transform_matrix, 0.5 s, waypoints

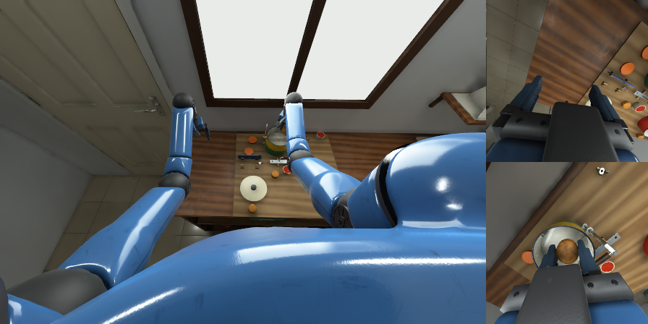R 639 -416 168, 8 -11 -99, -77 -64 0, 41. L 635 74 245, 0 0 -100, 0 -100 0, 94. Base. Camera 95 -16 893, 48 -13 -87, -25 -97 0
right matrix: 0.632 -0.770 0.084 0.639 -0.763 -0.638 -0.108 -0.416 0.137 0.004 -0.991 0.168; gripper: 0.041
left matrix: 1.000 0.000 -0.001 0.635 0.000 -1.000 0.000 0.074 -0.001 0.000 -1.000 0.245; gripper: 0.094
base: 0.000 0.000 0.000

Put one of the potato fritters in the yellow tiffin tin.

right matrix: 0.628 -0.773 0.086 0.657 -0.766 -0.634 -0.104 -0.420 0.135 0.000 -0.991 0.170
left matrix: 1.000 0.000 0.000 0.634 0.000 -1.000 0.000 0.074 0.000 0.000 -1.000 0.246
